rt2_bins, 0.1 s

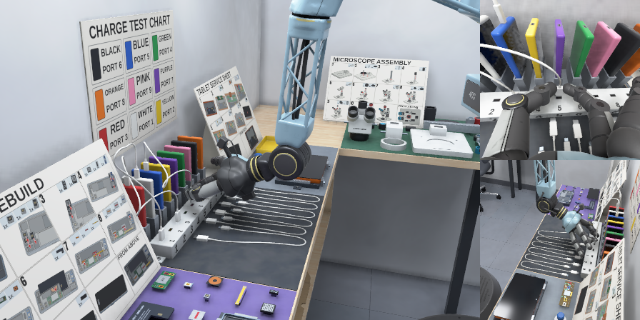R 835 -7 79, 85 -28 -45, -30 -95 2, 9, tips 0 -18 175, 30 126 156, 0 15 177, -30 126 155. Base. Camera 640 1054 574, 7 -93 -36, -100 -8 1

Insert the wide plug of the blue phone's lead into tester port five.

0 128 129 126 126 129 128 255 128 128 128 128 128 128 128 128 128 128 128 128 128 128 128
